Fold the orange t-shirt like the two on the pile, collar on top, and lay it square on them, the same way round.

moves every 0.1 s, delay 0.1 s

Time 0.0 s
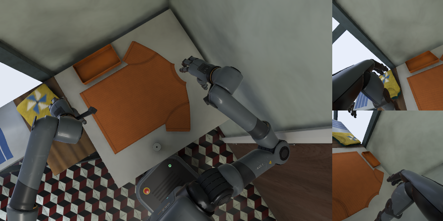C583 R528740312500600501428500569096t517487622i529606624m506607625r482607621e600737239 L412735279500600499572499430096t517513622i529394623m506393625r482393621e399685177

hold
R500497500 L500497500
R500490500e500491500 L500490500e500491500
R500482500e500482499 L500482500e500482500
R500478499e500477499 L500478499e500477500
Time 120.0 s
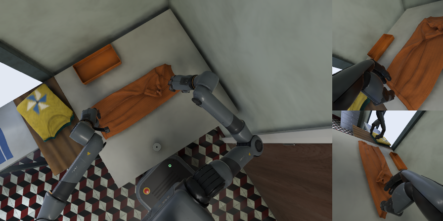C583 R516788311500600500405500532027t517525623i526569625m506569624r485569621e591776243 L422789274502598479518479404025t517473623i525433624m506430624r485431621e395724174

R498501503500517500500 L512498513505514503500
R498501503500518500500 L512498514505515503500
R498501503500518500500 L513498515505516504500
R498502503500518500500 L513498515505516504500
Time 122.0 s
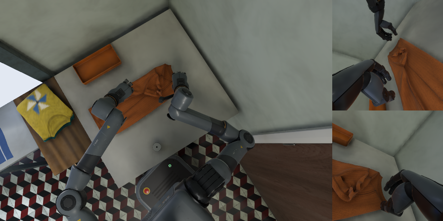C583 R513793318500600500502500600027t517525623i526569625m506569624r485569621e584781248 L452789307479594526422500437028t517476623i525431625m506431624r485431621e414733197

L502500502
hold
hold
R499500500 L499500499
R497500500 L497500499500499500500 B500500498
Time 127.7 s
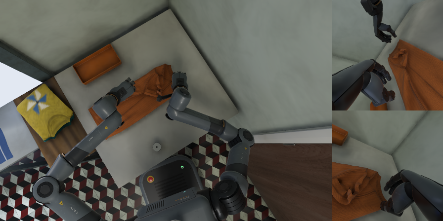C583 R513794318500600500507500600027t517525623i526569625m506569624r485569621e583780249 L453789309480594528420500440028t517476623i525431624m506431624r485431621e395729208

hold
L499499500500499500500
R500500500500499501500
hold
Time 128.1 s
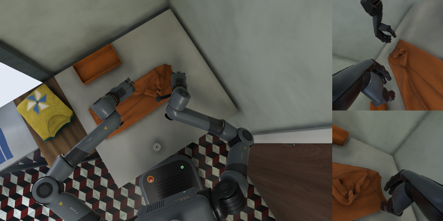C583 R512794318500600500506500600027t517525623i526569625m506569624r485569621e583780250 L452789309479594528420500440028t517476623i525431624m506431624r485431621e395729207

R500499499500500500500
hold
R500500500
hold
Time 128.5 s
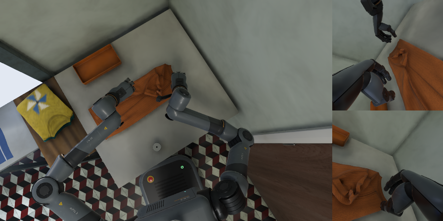C583 R512793318500600500506500600027t517525623i526569625m506569624r485569621e583781250 L452789308479594528420500440028t517476623i525431624m506431624r485431621e395729207

hold
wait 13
R498500501 L498500500 B499500499
R495500503500499500500 L495500501500499500500 B497500495
R493500505 L493499503 B495500490
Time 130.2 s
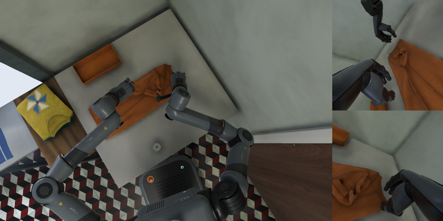C583 R512794318500600500506500600027t517525623i526569625m506569624r485569621e583780250 L452789308479594528420500440028t517476623i525431625m506431624r485431621e395729207

R491499506500499500500 L492499505500499500500 B493500486
R489499508500498500500 L491499506500499500500 B491500483
R486500510500498500500 L487500505500498500500 B489500480
R483500510500498500500 L483500505500497500500 B489500479
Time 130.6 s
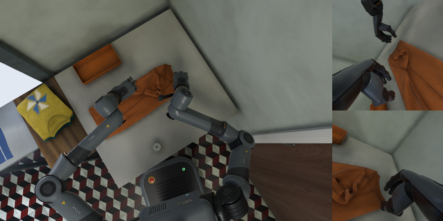C583 R516794319500600500507500600027t517525623i526569625m506569624r485569621e583780247 L455789310480594528419501442028t517476623i525431624m506431624r485431621e397729208

R480499510501497500500 L481499504500497500500 B489500480
R478499510501496500500 L479499503500497500500 B490500482
R478500508500496500500 L480500501500497500500 B491500485
R480500506500497501500 L481500499500496500500 B493500489
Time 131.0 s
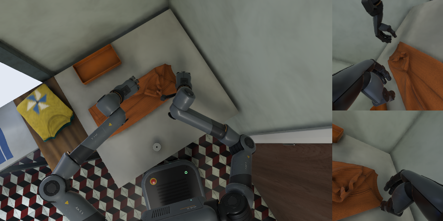C583 R518794318501600500509500600027t517525623i526569625m506569624r485569621e583778242 L457789311481594528418501443028t517476623i525431624m506431624r485431621e400729209

R483500503501498501500 L484500498500497500500 B496500493
R486500500501498500500 L486500496500498500500
R487500500500498500500 L487501495500498500500 B500500498
R488500500500498500500 L488501495500498500500 B500500495
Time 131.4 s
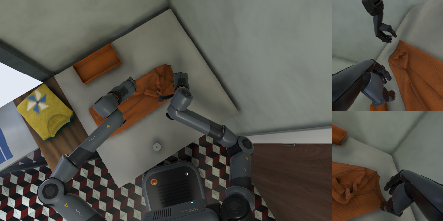C583 R514794318500600500507500600027t517525623i526569625m506569624r485569621e581777241 L454789309480594528419501441028t517476623i525431625m506431624r485431621e400729207

R489500499500498500500 L490500495500498500500 B500500490
R491500499500498500500 L493499496500498500500 B500500485
R491500500500498500500 L492499496500498501500e496496494 B500500482
R488500500500498500500 L489500495500498501500e496495494 B500500480
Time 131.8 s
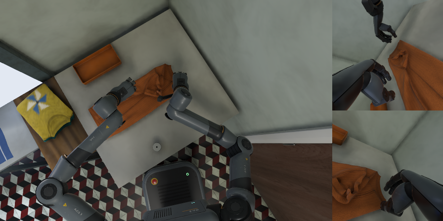C583 R515794318500600500507500600027t517525623i526569625m506569624r485569621e580777241 L455789309480594528419501441028t517476623i525431624m506431624r485431621e398729207

R483499499500497500500 L484500494500497500500e493496490 B500500480
R479499499500496500500 L481500493500497500500 B500500480
R478500499500496500500 L479500492500496500500 B500500480
R479500499500496500500 L480500492500496500500 B500500481
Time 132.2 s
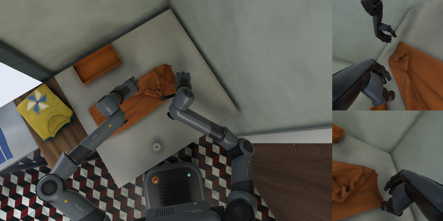C583 R518794318500600500509500600027t517525623i526569625m506569624r485569621e581775238 L457789310480594529418500442028t517476623i525431624m506431624r485431621e399727210

R480499500500497500500 L481500492500496500500 B500500483
R481500500500497501500e491496505 L482500493500497500500 B500500486
R482500500501497501500 L483500493500497500500 B500500489
R485500499501497500500 L485500494 B500500493
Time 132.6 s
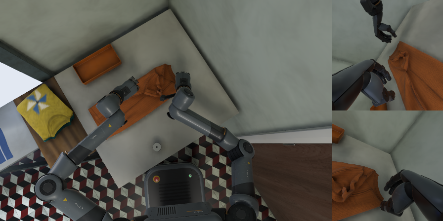C583 R517794318500600500509500600027t517525623i526569625m506569624r485569621e580774237 L456789310480594529419501442028t517476623i525431625m506431624r485431621e398726210

R488499499 L489500495500498500500
R491499498500498500500 L491500494500498500500 B502500500
R493500494 L493500492 B505500501
R496501491 L496500490499499500500 B509500501
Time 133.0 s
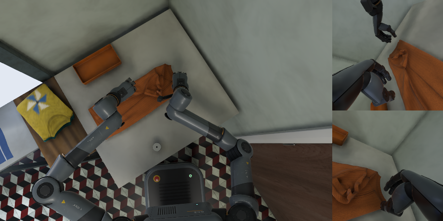C583 R513793318500600500506500600027t517525623i526569625m506569624r485569621e579774238 L453789308479594529420501440028t517476623i525431624m506431624r485431621e396725208

R499501490 L499501489 B511500501
R501500489 L501501488 B512500500
R501500488 L501500488 B513500500
R501500488 L502499489 B512500500
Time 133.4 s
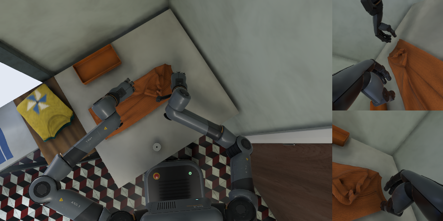C583 R512794318500600500506500600027t517525623i526569625m506569624r485569621e579775241 L452789308479594528420500440028t517476623i525431625m506431624r485431621e394725208

R501500491 L501500491 B509500501
R501499494 L501500494 B506500501
L501499496
hold
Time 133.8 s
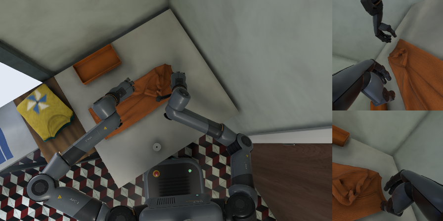C583 R512794318500600500506500600027t517525623i526569625m506569624r485569621e580777243 L452789309479594528420500439028t517476623i525431624m506431624r485431621e392724210

R500500499
hold
hold
R501500500 L500500501
hold
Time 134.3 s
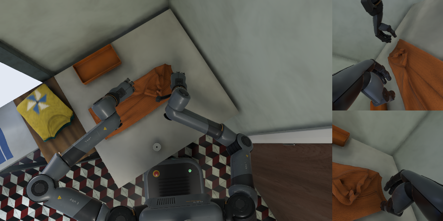C583 R512794318500600500506500600027t517525623i526569625m506569624r485569621e580777243 L452789308479594528420500439028t517476623i525431625m506431624r485431621e392724210

hold
hold
R501500500 L510500508500502500500
R503501501 L520500517500504500500
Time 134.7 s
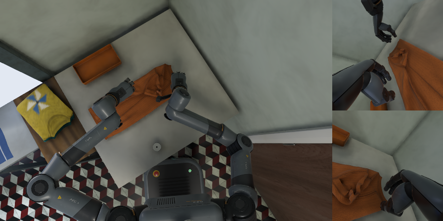C583 R512794318500600500506500600027t517525623i526569625m506569624r485569621e580777243 L452789309479594528420500440028t517476623i525431624m506431624r485431621e392724210

R504502502500501500500 L528501522499506500500
R505503502 L530501525499507500500
R505503502 L532502526500508500500
R505503502500501500500 L533503527500509499500
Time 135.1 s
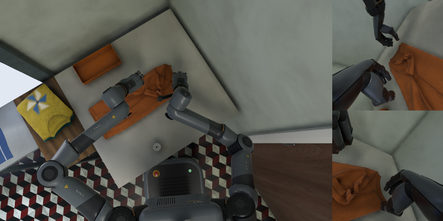C583 R514795319500600500507500600027t517525623i526569625m506569624r485569621e581777243 L465790319482594528415499447028t517476623i525431625m506431624r485431621e399727221

R505505501 L533505527499509499500
R505506502500501500500 L533506528499510500500
R505507502500501500500 L532508527500510500500
R505508501 L530509525500510500500e534508524
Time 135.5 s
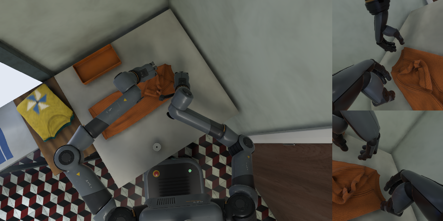C583 R516797320500600500508500600027t517525623i526569625m506569624r485569621e582778242 L479792331487595529408499461028t517476623i525431624m506431624r485431621e411731235

R505509501500501500500 L526511522500510500500
R505509501 L523511520500510500500
R504509501500501500500 L519513517499509499500
R503509501 L517513515500509499500
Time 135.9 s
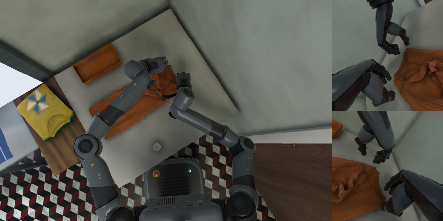C583 R518801320500600500509500600027t517525623i526569625m506569624r485569621e583779241 L491797340492595529403499475028t517476623i525431625m506431624r485431621e427736244

R502508501500501500500 L514513512500508500500
R502508500 L511512509500507500500
R501507500 L508511507500506500500
R501505500 L505510505500505500500
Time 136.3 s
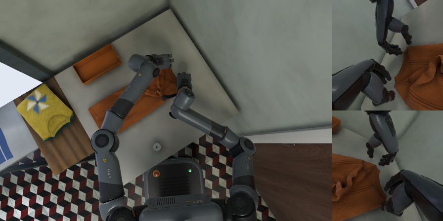C583 R519804320500600500511500599027t517525623i526569625m506569624r485569621e584780239 L497803345496596529401500487028t517476623i525431625m506431624r485431621e441742249

L503505503
R500501500 L501501501
hold
hold
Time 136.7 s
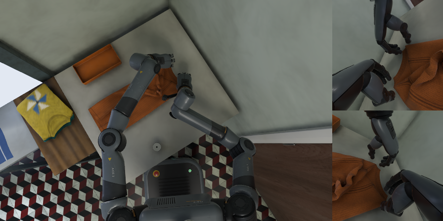C583 R520806321500600500511500599027t517525623i526569625m506569624r485569621e584781239 L498805346497596529400500490028t517476623i525431625m506431624r485431621e448743250

R500501500500501500500 L500502500
R500503501 L501505501
R500505501 L501507501499500500500
R501505501 L501508500
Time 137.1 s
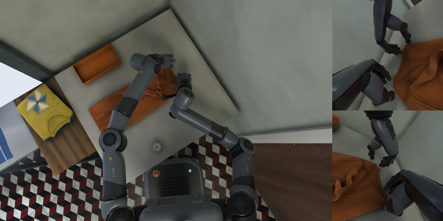C583 R519806321500600500511500599027t517525623i526569625m506569624r485569621e584781239 L498806346497596529400500490028t517476623i525431625m506431624r485431621e449744250

R501504501 L501507500
R500503501 L500506501500500501500
hold
R500501500
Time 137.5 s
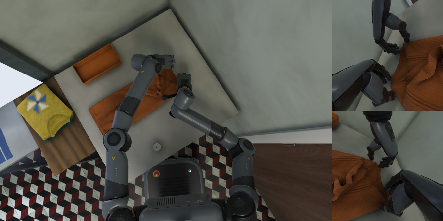C583 R520808321500600500511500599027t517525623i526569625m506569624r485569621e584781239 L499809346497596529400500490028t517476623i525431625m506431624r485431621e452745250

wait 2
L500500500
R500501500 L500501500
R500502500 L500503499
R500503500 L500504499
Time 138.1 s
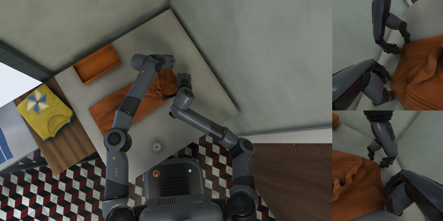C583 R520809321500600500511500599027t517525623i526569625m506569624r485569621e584781239 L499809347497596529400499490028t517476623i525431624m506431624r485431621e453745250

R500503500 L500504500
R500504500 L500503500
R500504499 L501503500
R500503499 L500503500
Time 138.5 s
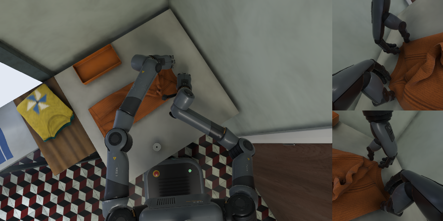C583 R520810321500600500512500599027t517525623i526569625m506569624r485569621e584782238 L499811346497596529400499490028t517476623i525431625m506431624r485431621e454746250

R500502500 L500503500
R500503500 L500503500
Rt500499501 L500504500
hold
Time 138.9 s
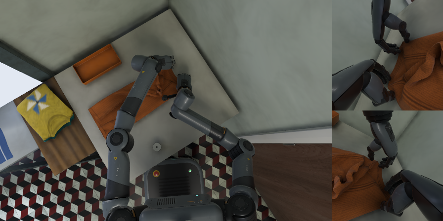C583 R520811321500600500512500599027t517525623i526569625m506569624r485569621e584782238 L499812346497596529400500490027t517476623i525432624m506431624r485431621e455746250

R500503500 L499504500
R500504501t500498500 L499505500i500498501
hold
Rt500497500
hold
R500504500
L499504500
hold
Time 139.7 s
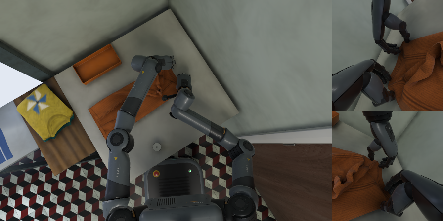C583 R520811321500600500512500599027t517525623i526569625m506569624r485569621e584782238 L499812346497596529400500490027t517476623i525432625m506431624r485431621e455746250

Li500497500
Rt500497501
hold
Rt500500501i500497500m500498500r500497500 Lt500499501i500501501m500503500r500503500
Rt500504500i499495500m500496500r500495500 L500504500t500496500i500503500m500505500r501506500
Rt500504500i499494500m500496500r500495500 L500505500i500504500m500505500
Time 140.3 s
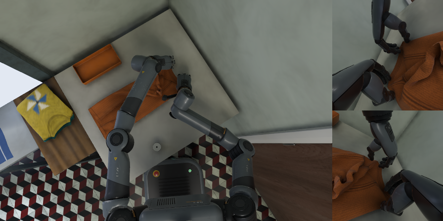C583 R520811321500600500512500599026t517526624i525567625m506568624r486568621e584782238 L499812346497596529400500490026t517475624i525432625m506433624r486433621e455746250

Rt500505500i499494500m500496500r500495500 Lt500495500i500505500m500505500r501506500
Rt500505500i499494500m500496500r500495500 Lm500505500r501506500
Rt500505500i499494500m500495500r500495500 Lt500497500i500504500m500505500r501506500
Rt500506500i499494500m500495500r500495500 Lt500496500i500505500m500505500r501506500
